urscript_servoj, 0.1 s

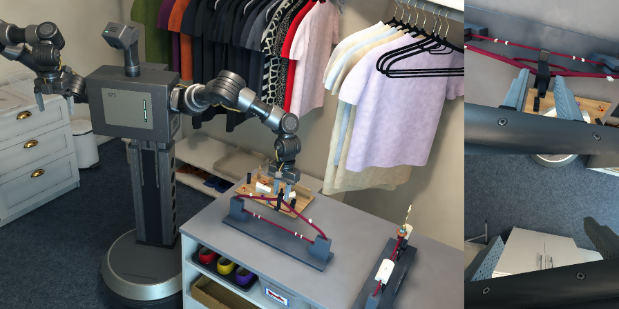R joints 143 32 -89 127 -84 53 -171, 336 -191 461, 0 0 -100, 0 100 0, 110. L joints 125 27 110 95 51 28 -62, 347 678 222, 0 0 -100, -44 -90 0, 34. Torso joints 750. Base. Camera 1605 663 1111, -85 -12 -51, -17 98 4
servoj([2.4999, 0.5619, -1.5543, 2.2238, -1.4574, 0.9314, -2.9845]) # right
rq_move(0) # right
servoj([2.1860, 0.4640, 1.9203, 1.6518, 0.8825, 0.4938, -1.0736]) # left
rq_move(175) # left
set_torso([0.750])
set_base([0.000, 0.000, 0.0000])

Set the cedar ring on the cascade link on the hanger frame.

servoj([2.1935, 0.4607, 1.9145, 1.6514, 0.8852, 0.5015, -1.0725]) # left
set_base([0.000, 0.000, 0.0004])
